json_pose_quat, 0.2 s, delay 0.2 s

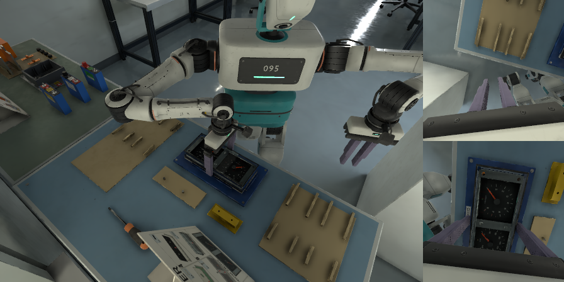R 295 -152 43, -1 0 -100, 82 -57 -1, 128. L 359 260 136, 0 0 -100, -20 -98 0, 26. Base. Camera 809 -180 748, -65 -1 -76, -2 100 1
{"right": {"position": [0.295, -0.152, 0.043], "rotation": [0.002, -0.887, -0.462, 0.003], "gripper": 0.128}, "left": {"position": [0.359, 0.260, 0.136], "rotation": [0.000, -0.995, 0.099, -0.001], "gripper": 0.026}, "base": [0.000, 0.000, 0.000]}

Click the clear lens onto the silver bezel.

{"right": {"position": [0.295, -0.155, 0.077], "rotation": [0.001, -0.887, -0.462, -0.001]}}
